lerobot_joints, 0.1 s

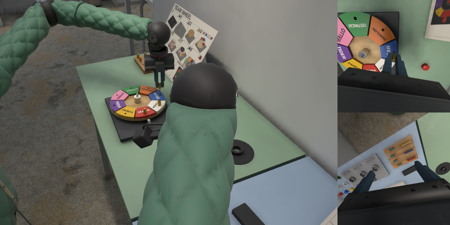R joints 119 59 -91 119 -65 103 -110, 598 -267 287, 0 0 -100, 11 99 0, 110. L joints 120 66 -116 112 101 -88 -54, 694 408 103, 0 1 -100, 99 -14 0, 11. Torso joints 487. Base. Camera 473 -560 706, 21 77 -60, 96 -26 -1
{"right_j1.pos": 119.4, "right_j2.pos": 58.5, "right_j3.pos": -90.9, "right_j4.pos": 119.3, "right_j5.pos": -64.7, "right_j6.pos": 103.0, "right_j7.pos": -110.0, "right_grip.pos": 100, "left_j1.pos": 120.1, "left_j2.pos": 65.7, "left_j3.pos": -115.6, "left_j4.pos": 112.0, "left_j5.pos": 101.3, "left_j6.pos": -87.5, "left_j7.pos": -54.5, "left_grip.pos": 10, "t1.pos": 487.4, "forward.pos": 0.0, "left.pos": 0.0, "turn_left.pos": 0.0}

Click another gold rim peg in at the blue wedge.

{"right_j1.pos": 119.4, "right_j2.pos": 58.5, "right_j3.pos": -90.9, "right_j4.pos": 119.3, "right_j5.pos": -64.7, "right_j6.pos": 103.0, "right_j7.pos": -110.0, "right_grip.pos": 100, "left_j1.pos": 119.7, "left_j2.pos": 65.6, "left_j3.pos": -115.5, "left_j4.pos": 112.1, "left_j5.pos": 101.2, "left_j6.pos": -87.0, "left_j7.pos": -54.2, "left_grip.pos": 0, "t1.pos": 487.5, "forward.pos": 0.0, "left.pos": 0.0, "turn_left.pos": 0.0}
